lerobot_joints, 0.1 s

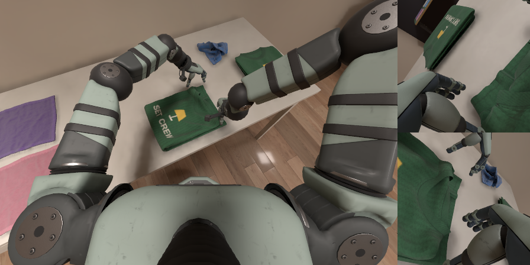R joints 125 13 43 127 47 28 12, 445 -95 890, -3 2 -100, 100 3 -3, 80, tips 13 -7 104, 17 86 105, 3 86 105, -10 86 102. L joints 93 5 67 44 41 -29 -100, 634 13 881, -3 5 -100, -43 90 6, 79, tips 13 7 104, 17 -83 106, 3 -86 105, -10 -86 102. Torso joints 723. Base. Head 0 66. Camera 115 0 1433, 40 0 -91, 0 -100 0
{"right_j1.pos": 124.5, "right_j2.pos": 13.2, "right_j3.pos": 42.5, "right_j4.pos": 127.3, "right_j5.pos": 47.3, "right_j6.pos": 28.1, "right_j7.pos": 12.2, "right_grip.pos": 99, "right_thumb_x.pos": 12.6, "right_thumb_y.pos": -6.8, "right_thumb_z.pos": 104.4, "right_index_x.pos": 17.5, "right_index_y.pos": 85.8, "right_index_z.pos": 105.3, "right_middle_x.pos": 3.3, "right_middle_y.pos": 85.6, "right_middle_z.pos": 105.2, "right_ring_x.pos": -10.3, "right_ring_y.pos": 86.1, "right_ring_z.pos": 102.4, "left_j1.pos": 93.3, "left_j2.pos": 5.2, "left_j3.pos": 67.0, "left_j4.pos": 43.6, "left_j5.pos": 41.0, "left_j6.pos": -28.7, "left_j7.pos": -99.6, "left_grip.pos": 98, "left_thumb_x.pos": 12.8, "left_thumb_y.pos": 7.1, "left_thumb_z.pos": 104.3, "left_index_x.pos": 17.3, "left_index_y.pos": -83.5, "left_index_z.pos": 106.0, "left_middle_x.pos": 3.3, "left_middle_y.pos": -85.5, "left_middle_z.pos": 105.0, "left_ring_x.pos": -10.5, "left_ring_y.pos": -85.7, "left_ring_z.pos": 102.3, "t1.pos": 723.2, "forward.pos": 0.0, "left.pos": 0.0, "turn_left.pos": 0.0, "pan.pos": -0.1, "tilt.pos": 65.9}

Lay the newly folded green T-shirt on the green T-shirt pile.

{"right_j1.pos": 123.9, "right_j2.pos": 8.6, "right_j3.pos": 43.7, "right_j4.pos": 125.5, "right_j5.pos": 53.0, "right_j6.pos": 24.7, "right_j7.pos": 26.0, "right_grip.pos": 99, "right_thumb_x.pos": 12.7, "right_thumb_y.pos": -6.7, "right_thumb_z.pos": 104.4, "right_index_x.pos": 17.4, "right_index_y.pos": 85.2, "right_index_z.pos": 105.4, "right_middle_x.pos": 3.3, "right_middle_y.pos": 85.8, "right_middle_z.pos": 105.2, "right_ring_x.pos": -10.2, "right_ring_y.pos": 86.3, "right_ring_z.pos": 102.4, "left_j1.pos": 93.0, "left_j2.pos": 4.8, "left_j3.pos": 66.8, "left_j4.pos": 43.2, "left_j5.pos": 40.8, "left_j6.pos": -28.7, "left_j7.pos": -99.6, "left_grip.pos": 98, "left_thumb_x.pos": 13.0, "left_thumb_y.pos": 7.0, "left_thumb_z.pos": 104.5, "left_index_x.pos": 17.3, "left_index_y.pos": -85.7, "left_index_z.pos": 105.3, "left_middle_x.pos": 3.4, "left_middle_y.pos": -85.7, "left_middle_z.pos": 105.0, "left_ring_x.pos": -10.4, "left_ring_y.pos": -85.9, "left_ring_z.pos": 102.3, "t1.pos": 723.2, "forward.pos": 0.0, "left.pos": 0.0, "turn_left.pos": 0.0, "pan.pos": -0.1, "tilt.pos": 65.9}
